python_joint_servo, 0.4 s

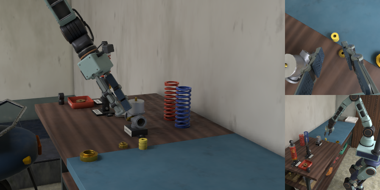R joints 2 26 6 123 -82 27 -60, 546 -88 127, 43 -39 -81, -68 -73 -1, 45. Torso joints 351. Base. Camera 173 -1177 441, 37 90 -24, 93 -37 1
arm.servo_j([0.039, 0.448, 0.108, 2.149, -1.426, 0.476, -1.052])
arm.gripper.move(0.045)
torso.move(0.351)
base.move(0.000, 0.000, 0.000)

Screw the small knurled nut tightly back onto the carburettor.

arm.servo_j([-0.113, 0.686, 0.052, 2.232, -1.961, 0.802, -0.281])
